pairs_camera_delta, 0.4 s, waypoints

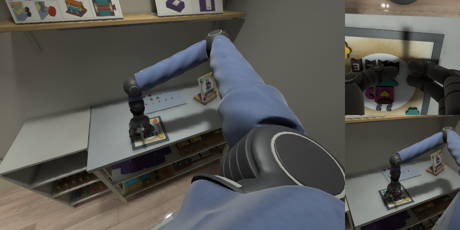R -193 137 832, -4 74 67, -94 20 -27, 15, tips 0 -20 159, 15 18 161, -15 18 161. Camera 1493, 0 -72 -69

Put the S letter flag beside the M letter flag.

position x=+7 y=-59 z=+13 rotation rx=+0.2 ry=+0.3 rz=-0.3 grip=+6 thumb thumb_x=+0 thumb_y=-2 thumb_z=+0 index index_x=+0 index_y=+3 index_z=-1 middle middle_x=+0 middle_y=+3 middle_z=-1
